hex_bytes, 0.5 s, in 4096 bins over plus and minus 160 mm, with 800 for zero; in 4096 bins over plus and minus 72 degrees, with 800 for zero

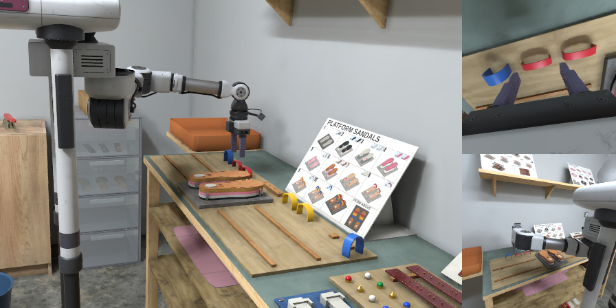R 49 430 1739, 3 100 -2, 35 -2 -94, 71. Base. Camera 508, 1 25 97, 100 -6 0

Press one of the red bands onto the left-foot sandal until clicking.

8317E28387FC8037E45A1800800800
